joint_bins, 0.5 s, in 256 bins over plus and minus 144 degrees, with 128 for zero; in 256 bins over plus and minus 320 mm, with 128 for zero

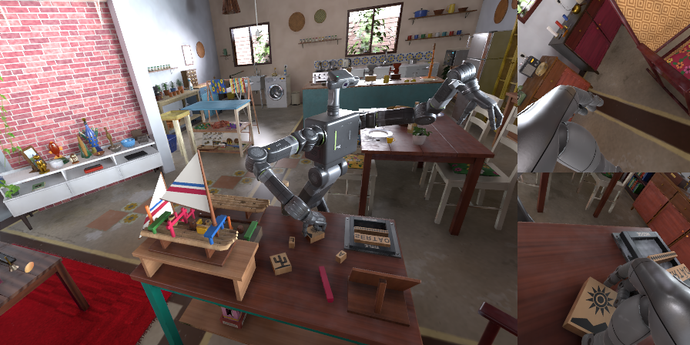R joints 57 92 -78 92 131 -73 -91, 287 -457 966, -12 4 -99, 18 98 2, 47, tips 15 4 125, 15 89 126, 6 43 72, -10 40 64, -21 39 58. L joints 97 27 -46 74 55 -108 31, 568 206 1343, 0 0 -100, -100 0 0, 96, tips 15 12 123, 21 -106 124, 4 -106 125, -13 -107 122, -28 -104 102. Torso joints 386. Base. Camera 891 -1081 1710, -76 47 -45, 56 82 -10

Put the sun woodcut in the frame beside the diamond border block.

130 130 132 133 126 136 149 83 128 129 128 128 127 128 128 128 126 128 128 126 128 128 127 128 128 128 128 128 128 128 255 128 128 128 128 128 128 128 128 128 128 128 128 128 128 128 128 128 128 128
